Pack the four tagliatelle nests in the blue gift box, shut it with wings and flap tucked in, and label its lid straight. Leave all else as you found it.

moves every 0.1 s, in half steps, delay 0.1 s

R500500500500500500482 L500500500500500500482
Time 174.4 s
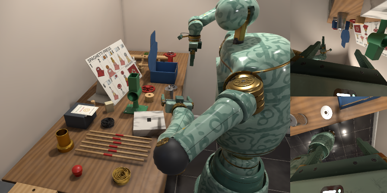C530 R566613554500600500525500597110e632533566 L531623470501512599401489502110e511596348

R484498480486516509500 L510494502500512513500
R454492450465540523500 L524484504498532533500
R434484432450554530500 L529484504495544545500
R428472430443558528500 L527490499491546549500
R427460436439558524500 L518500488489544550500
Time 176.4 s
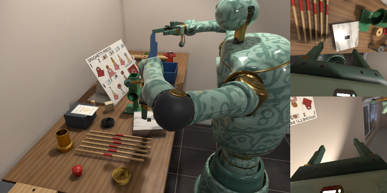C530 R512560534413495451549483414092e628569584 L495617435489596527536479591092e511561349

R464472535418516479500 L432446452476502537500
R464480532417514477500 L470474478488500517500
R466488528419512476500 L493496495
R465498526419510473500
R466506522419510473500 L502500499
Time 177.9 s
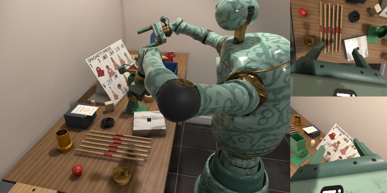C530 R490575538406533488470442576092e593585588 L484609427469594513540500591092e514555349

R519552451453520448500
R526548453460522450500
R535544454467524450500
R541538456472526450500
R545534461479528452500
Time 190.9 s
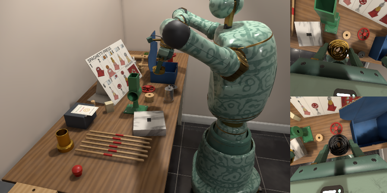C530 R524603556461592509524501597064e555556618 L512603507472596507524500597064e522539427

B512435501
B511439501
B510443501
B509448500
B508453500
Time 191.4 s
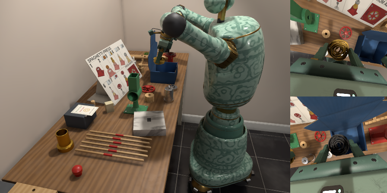C530 R526603587461592509524501597064e557556652 L514603537472596507523500597064e525539462

B507459500
B506465501
B505471501
B504477500
B503484500
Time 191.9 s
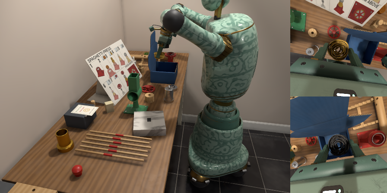C530 R528603609461592509524501597064e558556674 L515603559472596507523500597064e526539483

B502492500
hold
hold
hold
hold
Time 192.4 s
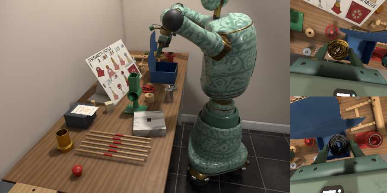C530 R528603612461592509524500597064e559556678 L515603562472596507523500597064e526539487

R486534486 L514528491
R469568468500498500500 L525552483
R464586465 L517540486
R470590470501498502500e464580475 L507512497
R482592481
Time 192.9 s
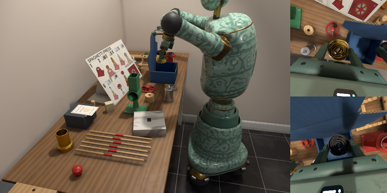C530 R521617607462592509523500597064e552564673 L518610560472596507523500597064e525542486

R490596488
R495598494
R500596497498498501500
R502584499
R503568500e510562500
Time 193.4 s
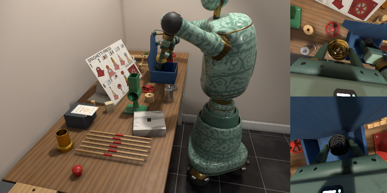C530 R519643604461592509522500597064e549585670 L519610560472596507523500597064e525541486

R503554500
R502544499500500500513
R502526499
hold
hold
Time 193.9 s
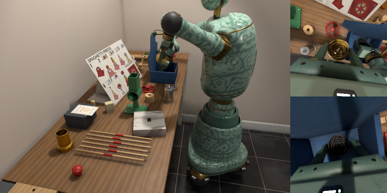C530 R519654604461592509522500597077e551597670 L519610560472596507523500597064e525541486

R503490500
R504452499
R509412498
R512390498
R513388503 L504500505
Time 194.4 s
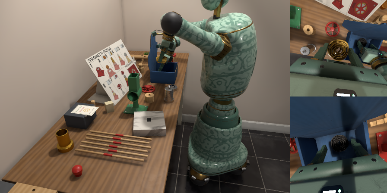C530 R521642604461592509522500598077e550589670 L519610560472596507523500597064e525541486

R514394520499500496500 L516512536
R518406542498496488500e533436543 L532522572
R523426569498492481500e553464568 L540526591
R525444591497490477500e567482577 L542528590
R527454599497490474500e577492579 L540536584501498502500
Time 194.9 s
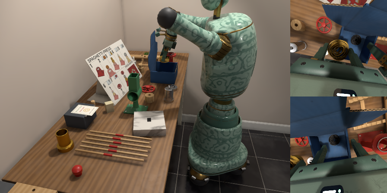C530 R525618615469595506518500598077e555570679 L525615575472596506523501597064e522539503

R525458601497490474500 L536546576
R519460603497490474500 L528564560
R508460605498492478500 L517582537
R492462604500498484500 L507596515e477568545
R481466603501504489500 L503596503
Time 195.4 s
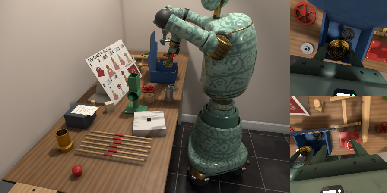C530 R529607642489599500509501600077e575568696 L532632591471596506522501598064e519545528

R471472604501506492500 L502586499
R464480604501506494500 L500570497
R454492602502506499500 L499556498
R445504597e492524499 L500544497500500500513
R438516592503504503500 L502526499
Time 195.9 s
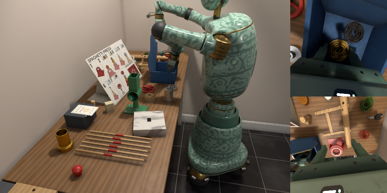C530 R519602669494600500514501599077e583568700 L532652591471596506522500597064e515560535

R434524587502504506500 L502500499
R437530587503504507500 L503454500
R441534589503504507500 L506410498
R456542592502502506500 L509390498
R472550595501500504515 L506390495
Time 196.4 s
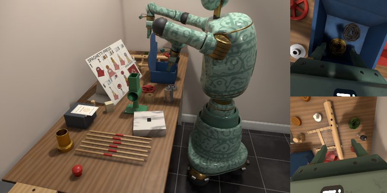C530 R502609692490599501517501599077e576576698 L533642590471596507522500597077e516555533

R493560593503500503500 L495398475e514440442
R508568586 L481410454e508456418
R513582567 L466436430e503472397
R512590550 L455462413
R507560528 L449476402
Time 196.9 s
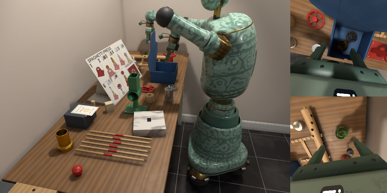C530 R501627713488599501517501599092e576585698 L528620579471595507523500597077e520540516

L448480401
R502500499 L451480405
L457482416
L470490444
R501500502 L484496471
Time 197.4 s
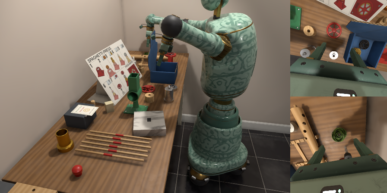C530 R502632716488599502517500599092e578588698 L517615558471595507523500597077e524544484

hold
hold
L500500497
hold
R500502500500500500497
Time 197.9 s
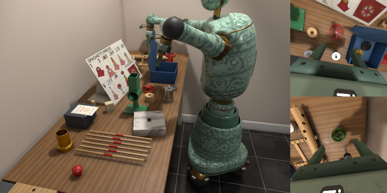C530 R502632716488599502517500598092e578588698 L515614554471596506522500597077e526545480

R496526501499504498500
R490550503500506497497
R488562504500506497500
R488562504500506500497
R491554502
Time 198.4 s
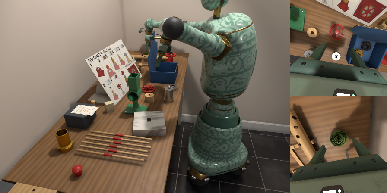C530 R499643717490599502521500598083e575592696 L515614554471596506522500597077e526545480

R494546502500502500497
R496544501
R496540501
R499524498
hold
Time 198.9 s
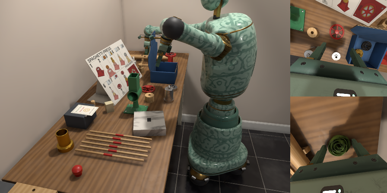C530 R498656717490599502523500597080e571597692 L515614554471596506522500597077e526545480

hold
R501498502501498502497
R501500502501500502496
R500500500500500500497
hold
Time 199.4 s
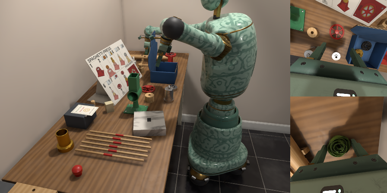C530 R498656717489599503523500597074e572598692 L515614554471596506522500597077e526545480

R502498499500500500497
hold
R502498499500500500497
R500498500
R500498500500500500497
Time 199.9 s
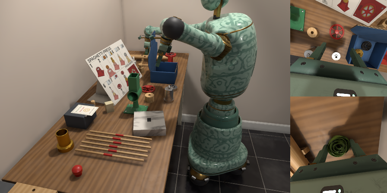C530 R498656717489599503522500597068e572598692 L515614554471596506522500597077e526545480

hold
R500492500
R500454500
R500414500500500500497
R502394499500500500496
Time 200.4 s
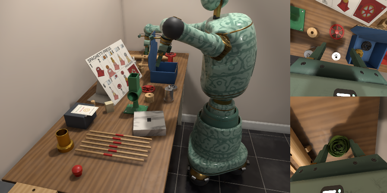C530 R497652717489599502522500597066e572596693 L515614554471596506522500597077e526545480

R499392496500500500508
R498394488
R499398477500500500508
R502412452
R503430428
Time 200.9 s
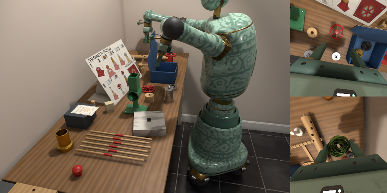C530 R497622713489599503522500598065e571585695 L515614554471596506522500597077e526545480

R506452410e512474508
R513470399499498498500
R519480397
R521484395497496500500
R521488393
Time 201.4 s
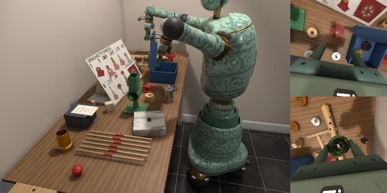C530 R501611689489599503521499598064e574579697 L515614554471596506522500597077e526546480

R522488394497498500500
R520488401499496498500
R518490411
R512494439
R508496468
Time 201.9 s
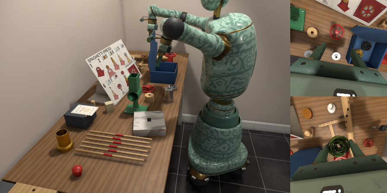C530 R506609664489599503518499598064e572574695 L515614554471596506522500597077e526545480

R503498487 L501498502
hold
hold
hold
B496500499
B485500496
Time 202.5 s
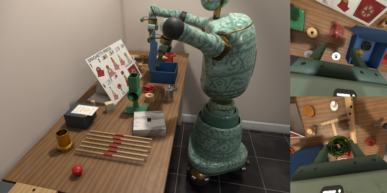C530 R506608661490599502518500598064e571573695 L515614554471596506522500597077e526545480

B470500491
R509494498500500503500 B456500487
B447500484
B444500483
B447500484
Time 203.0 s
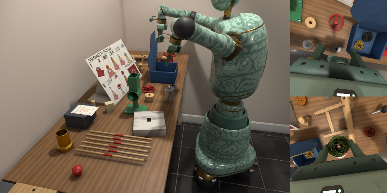C530 R527608661489599502522500598064e593573692 L531614554471596507526500597077e540545479

B456500487
B468500491
B484500495
hold
hold
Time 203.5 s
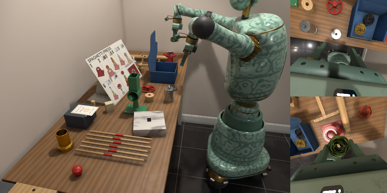C530 R552608660489599503526500597064e619574689 L551614553471595509530500595077e556545478

hold
hold
hold
hold
R489504458
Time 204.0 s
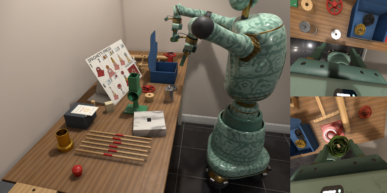C530 R551608660489599503526500597064e618573689 L551614553472595509530500595077e556545478

R479506414
R474506395
R474506395
R474510398
R474510398e442502444
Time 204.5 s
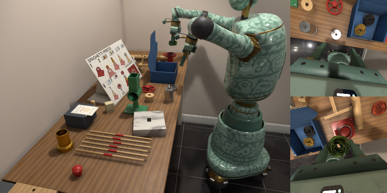C530 R545610640490599503526499597064e607571680 L550614553472596508530500595077e556545478

R475508397
R475508397
R475508397
R475510399
R477522405500496503500e459514428
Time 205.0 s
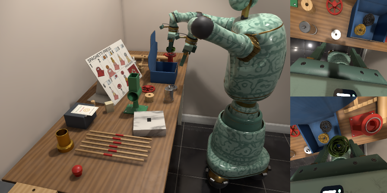C530 R538613613490599503526499596064e592570663 L550614553472596508530500595077e556545478

R481536413e467530437
R484556430500496503500
R487572446498496501500
R493584469498496501500
R498590488
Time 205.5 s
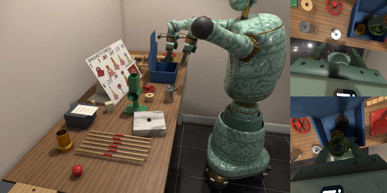C530 R533625592490599503524499597064e583578646 L550614553472596508530500595077e556546478

R502580499
R501566502
R501552502
R501542502500500500513
R503524500
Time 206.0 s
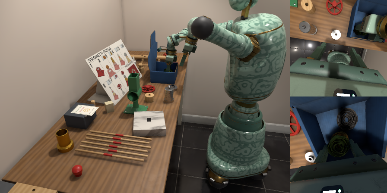C530 R533645590489599503523500597064e584590644 L550614553472596509530500595077e556546478

hold
R500498500
R500490500
R504454499
R507412499e498450507
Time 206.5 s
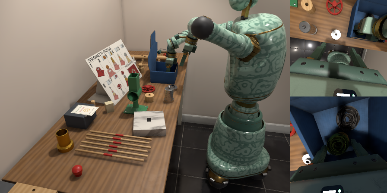C530 R533648590489599503523500597077e584592644 L550614553472596509530500595077e556546478

R509394508
R511398520500502500500
R511418548503514503500
R509442578503526507500
R510462598505532509500
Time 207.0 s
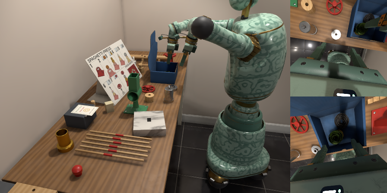C530 R535625593488599503524500597077e585576650 L550614553472596509530500595077e556545478

R512472606503534507500
R512478609505534506500e544482567
R511480612506532508500e547488565
R511482612506532508500e549490560
R513486611503530507500e552494558
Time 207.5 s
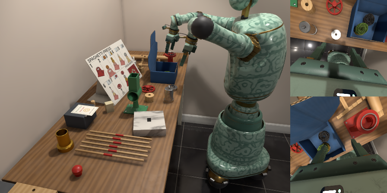C530 R538616623482598512554499584077e596570668 L550614553472596509530500595077e556545478

R514492610504520505500e551504554
R516496608
R516504608
R517508607
R517512607
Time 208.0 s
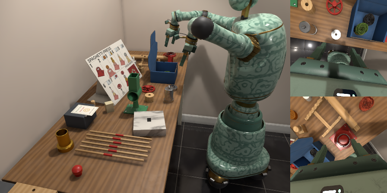C530 R541614653481597517566500575077e610571683 L550614553472596509530500595077e556546478

R516516605500502500515
R514526602504510502500
R511534596505520503500
R509542588508528506500
R506548580511532507500
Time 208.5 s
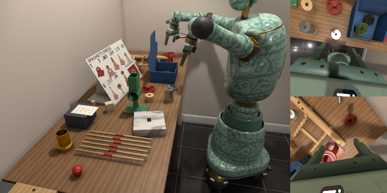C530 R545621681481596520571500570092e623578691 L550614553472596509530500595077e556545478

R505550573511532507500
R505546563509530508500
R503532542508520506500
R502516519504510502500
R501504504501504502500
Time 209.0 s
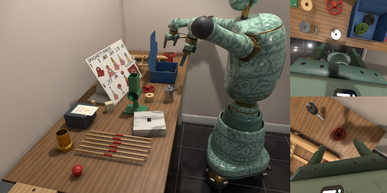C530 R546633699482593532587500549092e626583693 L550614553472596509530500595077e556545478

hold
hold
R496524511500500500497
R491548520500498500496
R489560522
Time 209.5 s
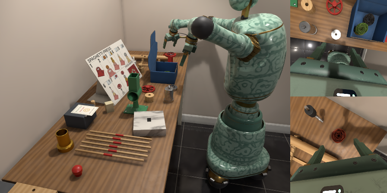C530 R545635700482593533588500547091e626584693 L550614553472596509530500595077e556545478

R491556520500500500497
R493550516
R493544516501500502497
R493540516
R494536512500498500497
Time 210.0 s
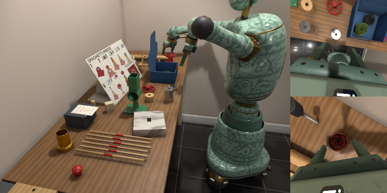C530 R543649705483593533588500548082e623591691 L550614553472596509530500595077e556545478

R498522507
R500506503
hold
R500498500501500502497
R500498500501500502496
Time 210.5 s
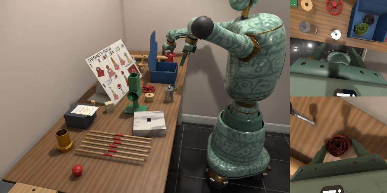C530 R542655708482593533588500548079e622594690 L550614553472596509530500595077e556545478

R502498499500500500497
hold
R502498499500500500497
hold
R500500500500500500497
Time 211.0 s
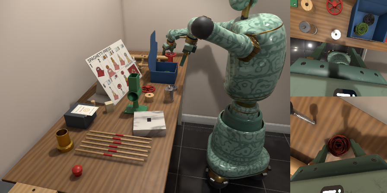C530 R542655708482593533588500548070e623594690 L550614553472596509530500595077e556545478

hold
R502500499500500500497
hold
R500492500
R500454500
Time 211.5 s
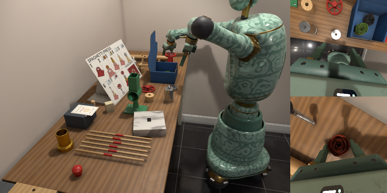C530 R542655708482593533588500548066e623594690 L550614553472596509530500595077e556545478

R500410500500502500497
R502390496500502500496
R502390490500500500508
R503398472
R504408451500500500508
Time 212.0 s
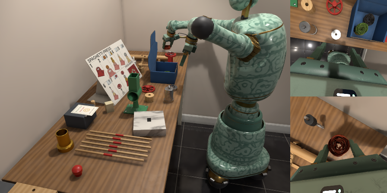C530 R542634707482593533588500548064e623585692 L550614553472596509530500595077e556545478

R506428425
R507450407
R503468397e480466488
R500476392499496498500
R496484390499482498500
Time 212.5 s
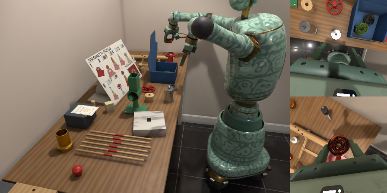C530 R543617687481592533588500548064e621576690 L550614553472596508530500595077e556545478

R493490390499470498500
R488492391500464500500
R486494388500462500500
R485496386499462498500
R484496389499464498500
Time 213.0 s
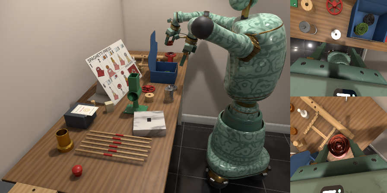C530 R541614657474592528572500569064e612572684 L550614553472596508530500595077e556545478

R484496389498464501500
R486496388498464501500e453510458
R486496388500464500500
R487496389500464500500
R487494395498466501500
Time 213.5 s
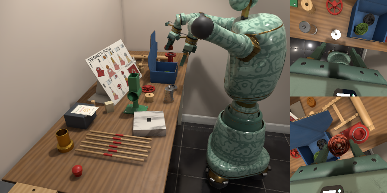C530 R537614627467593518545499589064e599573673 L550614553472596508530500595077e556546478

R488496406498468501500
R494498438500478500500
R498498468500490500500
R501498489
hold
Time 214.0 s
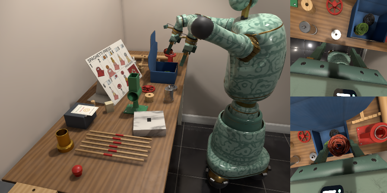C530 R534613607464593509524499597064e591573662 L550614553472596508530500595077e556545478

hold
hold
hold
R465516495
R433538490
R429560488e476560458
